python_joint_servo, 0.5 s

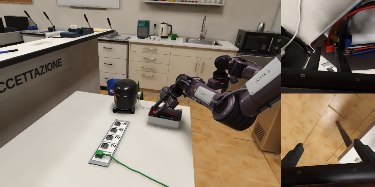R joints 18 -7 -23 81 4 -100 20, 511 -41 104, 0 0 -100, 0 100 0, 110. L joints 24 14 -36 69 28 -70 90, 618 255 59, 40 40 -82, -92 17 -36, 31. Torso joints 845. Camera -52 745 537, 78 -45 -43, -48 -88 5
right.servo_j([0.318, -0.123, -0.398, 1.409, 0.075, -1.749, 0.342])
right.gripper.move(0.110)
left.servo_j([0.415, 0.249, -0.623, 1.199, 0.488, -1.230, 1.564])
left.gripper.move(0.031)
torso.move(0.845)

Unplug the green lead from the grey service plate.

right.servo_j([0.315, -0.121, -0.401, 1.416, 0.075, -1.752, 0.344])
left.servo_j([0.313, 0.345, -0.479, 1.408, 0.370, -1.325, 1.406])
left.gripper.move(0.032)
